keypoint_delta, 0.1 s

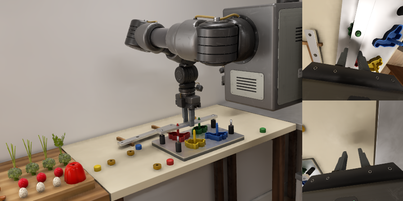R 379 415 1588, 0 100 0, 80 0 60, 34. L 125 434 1307, 0 100 0, 53 0 -85, 29. Base. Camera 1347, -2 24 97, 100 8 0

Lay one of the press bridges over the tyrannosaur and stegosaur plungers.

R500500500 L500502500495500509505500492 B500500500
